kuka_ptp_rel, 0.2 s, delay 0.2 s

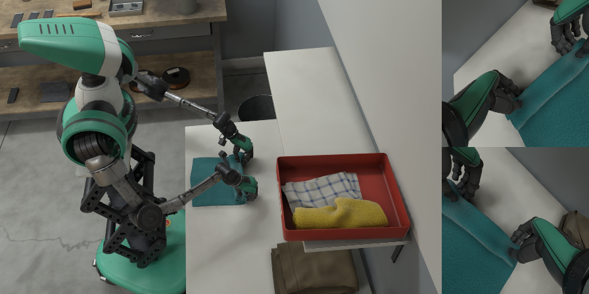R joints 21 24 -39 88 21 -61 28, 483 -106 806, -14 6 -99, 98 17 -13, 13, tips 15 31 125, 21 61 125, 4 58 126, -13 56 122, -28 58 109. L joints 27 22 -46 84 23 -59 30, 490 66 809, -14 -7 -99, -97 23 12, 10, tips 16 -33 125, 22 -58 127, 4 -58 126, -12 -60 121, -28 -59 110. Torso joints 367. Base. Camera 387 -1137 2241, 1 67 -74, 100 -8 -6

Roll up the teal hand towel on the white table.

R: PTP_REL {A1 -1.59, A2 0.32, A3 0.33, A4 1.21, A5 -2.35, A6 2.07, A7 1.43}
R: GRIP(0.0)
R: SET_thumb({thumb_x 0.0, thumb_y -2.5, thumb_z -0.4})
R: SET_index({index_x 0.1, index_y -3.8, index_z -0.5})
R: SET_middle({middle_x -0.2, middle_y -4.7, middle_z -0.8})
R: SET_ring({ring_x -0.1, ring_y -3.4, ring_z -0.8})
R: SET_little({little_x 0.8, little_y -2.8, little_z 0.1})
L: PTP_REL {A1 -1.48, A2 0.70, A3 0.23, A4 1.25, A5 -2.14, A6 2.46, A7 1.01}
L: GRIP(0.0)
L: SET_thumb({thumb_x 0.3, thumb_y 3.8, thumb_z 0.1})
L: SET_index({index_x -0.9, index_y 1.8, index_z -0.9})
L: SET_middle({middle_x 0.0, middle_y 1.7, middle_z 0.0})
L: SET_ring({ring_x 0.0, ring_y 2.5, ring_z 0.0})
L: SET_little({little_x -0.2, little_y 3.7, little_z 0.1})
